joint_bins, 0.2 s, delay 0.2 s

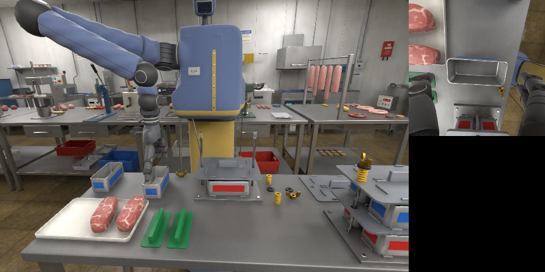R joints 107 34 -125 132 -63 -6 -2, 533 -155 111, 0 -1 -100, -100 -9 0, 152, tips 0 -102 171, 15 100 172, -15 100 172. Torso joints 797. Base. Camera 1257 167 485, -94 -15 -31, -15 99 -2

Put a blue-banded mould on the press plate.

128 128 128 128 128 128 128 255 128 128 128 128 128 128 128 128 128 128 128 128 128
